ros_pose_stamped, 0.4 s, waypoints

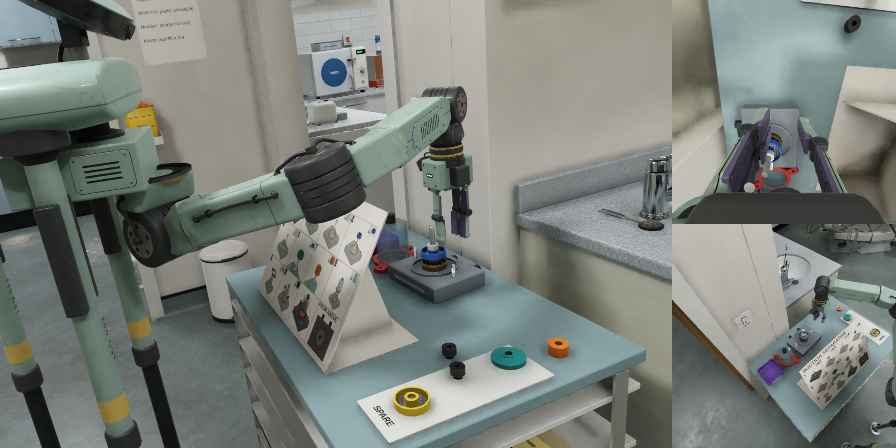R 761 5 166, 0 0 -100, -96 -29 0, 35. Base. Camera 382 -971 547, 14 94 -32, 97 -19 -12
pose: {position: {x: 0.7608, y: 0.0049, z: 0.1659}, orientation: {x: -0.802, y: 0.597, z: 0.000, w: 0.000}}
gripper: {position: 0.0351}
base: {forward: 0.0000, left: 0.0000, turn_left: 0.000}

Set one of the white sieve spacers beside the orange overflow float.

pose: {position: {x: 0.7612, y: 0.1185, z: 0.1649}, orientation: {x: -0.802, y: 0.597, z: 0.001, w: 0.000}}
base: {forward: -0.0001, left: 0.0001, turn_left: 0.000}
